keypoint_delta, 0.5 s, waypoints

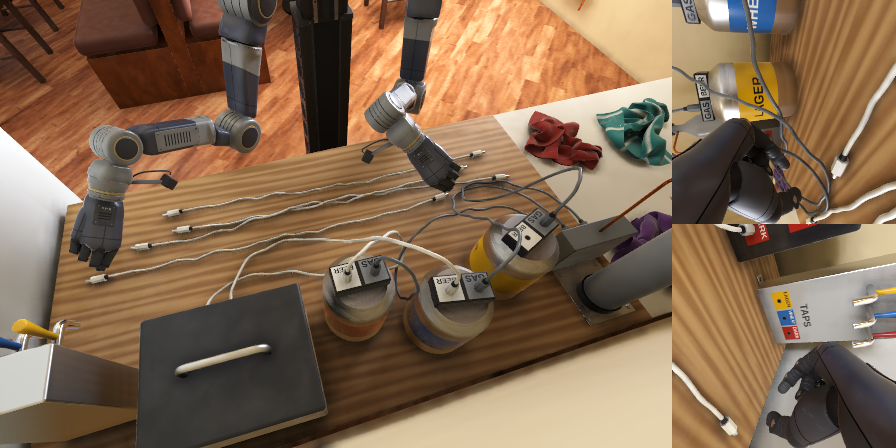R -481 622 297, -57 78 -24, 31 -6 -95, 12, tips 15 28 124, 16 66 125, 6 44 74, -10 40 66, -22 39 59. L 277 651 526, 70 68 22, -29 -1 96, 12, tips 15 -28 124, 15 -66 125, 6 -43 74, -10 -40 66, -22 -39 60. Base. Camera 736, 0 85 52, 100 0 0

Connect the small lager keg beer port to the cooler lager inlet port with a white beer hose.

R457559493466472513466474503t500499500i499501500m500500500r500500500l500500500 L499520492491500518501497512t499501500i499499500m500499501r500500500l500500500 B500500500
